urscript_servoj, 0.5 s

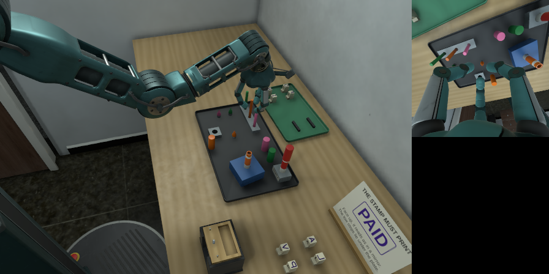R joints 18 39 70 20 -75 150, 620 -139 153, -2 0 -100, -97 -22 2, 29, tips 0 -23 153, 19 11 153, -20 11 153. Torso joints 724. Base. Camera 51 -531 757, 45 49 -75, 73 -69 -1
servoj([0.3143, 0.6785, 1.2193, 0.3432, -1.3121, 2.6145])
rq_move(205)
set_thumb([0.000, -0.023, 0.153])
set_index([0.019, 0.011, 0.153])
set_middle([-0.020, 0.011, 0.153])
set_torso([0.724])
set_base([0.000, 0.000, 0.0000])

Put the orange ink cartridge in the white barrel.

servoj([0.1744, 0.8379, 0.8094, 0.1869, -0.9665, 2.8561])
rq_move(206)
set_middle([-0.019, 0.012, 0.153])
set_base([0.000, 0.000, 0.0002])
